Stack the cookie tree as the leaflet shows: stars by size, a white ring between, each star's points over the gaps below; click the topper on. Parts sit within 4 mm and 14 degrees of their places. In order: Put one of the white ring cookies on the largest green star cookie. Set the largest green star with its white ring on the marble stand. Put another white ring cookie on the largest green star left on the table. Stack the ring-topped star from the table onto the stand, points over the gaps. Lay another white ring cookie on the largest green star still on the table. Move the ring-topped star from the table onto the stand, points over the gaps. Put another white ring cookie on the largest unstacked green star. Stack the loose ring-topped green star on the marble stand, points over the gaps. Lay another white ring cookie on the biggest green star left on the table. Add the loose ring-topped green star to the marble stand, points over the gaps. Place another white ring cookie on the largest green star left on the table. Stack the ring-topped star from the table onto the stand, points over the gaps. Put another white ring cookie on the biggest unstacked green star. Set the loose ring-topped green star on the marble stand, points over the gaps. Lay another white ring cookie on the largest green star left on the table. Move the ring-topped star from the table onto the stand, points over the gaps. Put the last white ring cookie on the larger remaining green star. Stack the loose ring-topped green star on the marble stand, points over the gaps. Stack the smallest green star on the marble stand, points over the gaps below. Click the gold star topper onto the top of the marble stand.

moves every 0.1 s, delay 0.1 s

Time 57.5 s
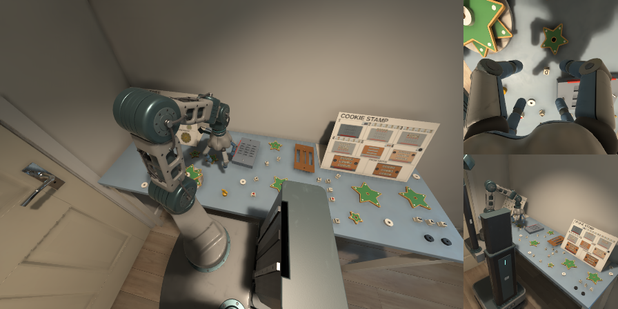C549 R493646375500600500589500545090t500447657i555500657m500556658r444500658e461546320 E422550

R550488504500476499500t500512500i488500500m500488500r512500500
R550488505500475499500t500511500i488500500m500488500r512500500
R549488505500474500500t500505500i495500500m500495500r506500500
R550488505500474500500t500503500i495500500m500494500r506500500
R550488505500474499500t500502499i497500499m500496499r503500499
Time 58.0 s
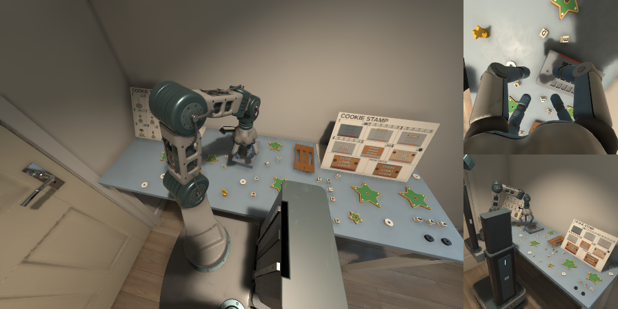C549 R520639378499600500559500581065t500459657i543500658m500543658r457500658e475547328 E422550

R549488505500473499500t500505499i492500498m500491498r508500498
R549488505500473500500t500501499i498500499m500497499r503500499
R550488504500474500500t500503500i494500499m500494499r506500499
R550488504500475500500t500498501i501500501m500502501r498500501
R550488505500475499500r498500501
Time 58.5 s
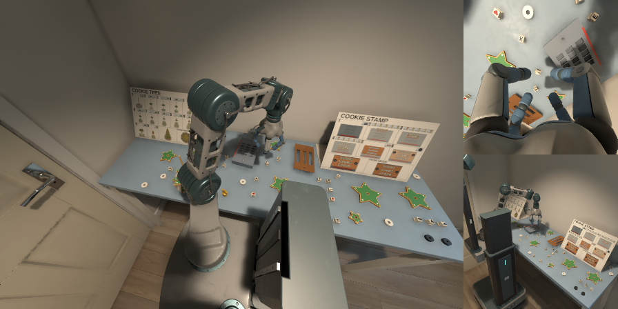C549 R548632381499600500513500599054t500463657i537500656m500536656r463500656e494550336 E422550

R550489505500475499500i503500501
R549489505501476500500
R549488505501477500500
R550488504500477500500
R549488504500479500500
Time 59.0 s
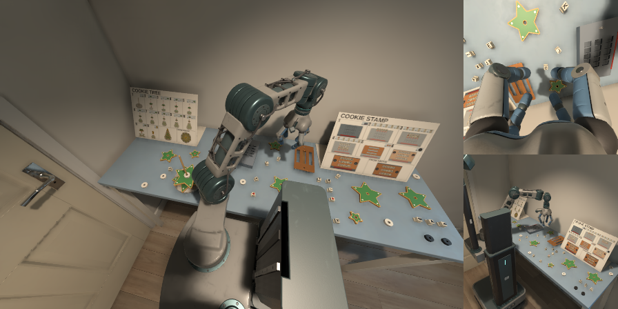C549 R575625384499600499468500595059t500461657i539500657m500539657r461500657e517557341 E422550

R547489505501481499500
R539491504501484499500
R529493503501489500500
R516496502500494500500
R505499500
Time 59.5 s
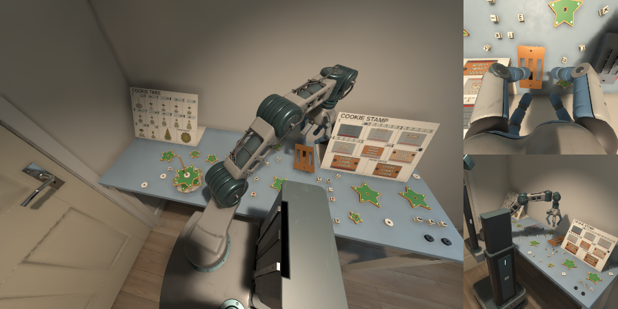C549 R593621385499600499445500584059t500461657i539500657m500539657r461500657e536565344 E422550

hold
hold
hold
B496500500
B490500500
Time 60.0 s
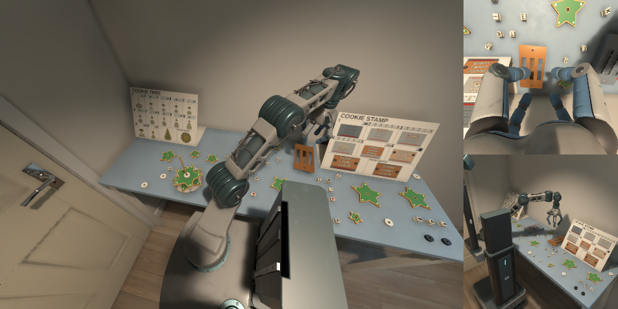C549 R594621385500600500445500583059t500461657i539500657m500539657r461500657e536565343 E422550

B483500500
B476500500
B469500500
B463500499
B457500499
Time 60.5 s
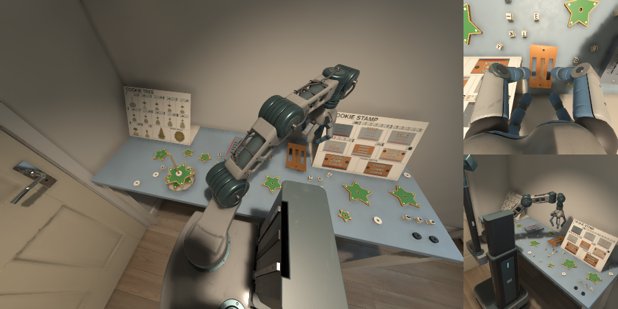C549 R594621385500600500445500584059t500461657i539500657m500539657r461500657e536565343 E422550

B452500500
B447500500
B442500500
B439500500
B436500500
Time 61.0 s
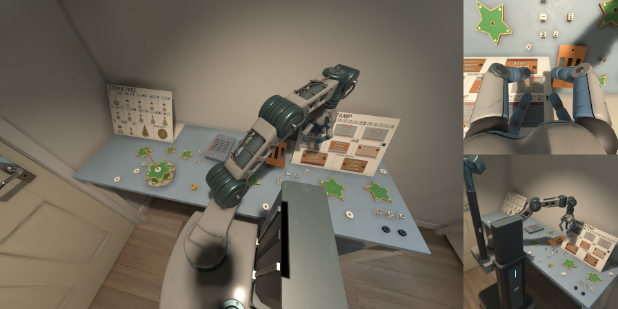C549 R593621385500600500445500584059t500461657i539500657m500539657r461500657e536565344 E422550

B433500499
B431500499
B431500500
B431500500
B431500500
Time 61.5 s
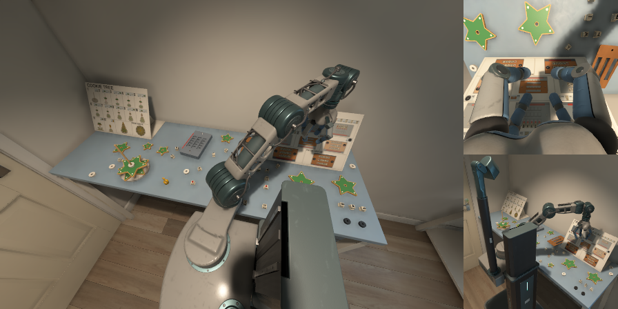C549 R593621385500600500445500584059t500461657i539500657m500539657r461500657e532565344 E422550

B432500500
B434500500
B436500500
B440500499
B444500499
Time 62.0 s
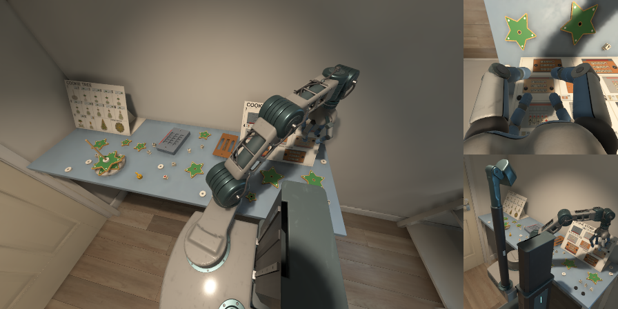C549 R593621385500600500445500583059t500461657i539500657m500539657r461500657e535565344 E422550

B448500500
B453500500
B459500500
B465500500
B471500500
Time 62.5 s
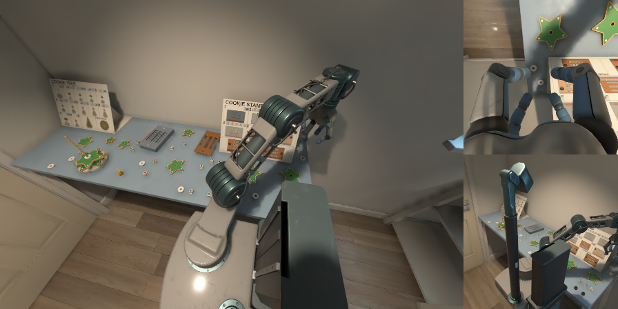C549 R593621385500600500445500583059t500461657i539500657m500539657r461500657e535565344 E422550

B478500500
B485500500
B492500500
hold
hold
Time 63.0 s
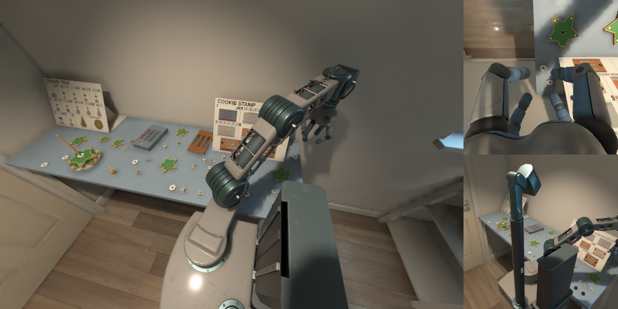C549 R593621385500600500445500583059t500461657i539500657m500539657r461500657e535565344 E422550

hold
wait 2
R500500500
hold
hold
R503507504
